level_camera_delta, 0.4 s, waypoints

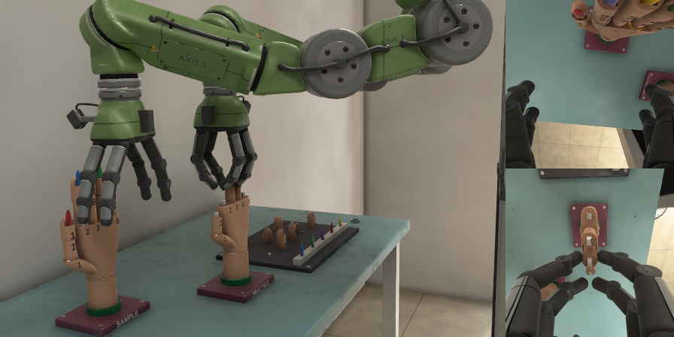R -56 178 948, 0 100 0, 88 0 -47, 15, tips 18 -15 146, 18 16 147, -18 10 145, -18 -10 144. L -187 174 780, 0 100 0, 39 0 92, 126, tips 18 74 147, 18 -74 147, -18 -74 147, -18 74 147. Base. Camera 1185, -1 16 99, 100 3 0

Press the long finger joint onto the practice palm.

R500500500500501501517t500491499i500508499m500514501r500487501 L500500500500500500500 B500500500
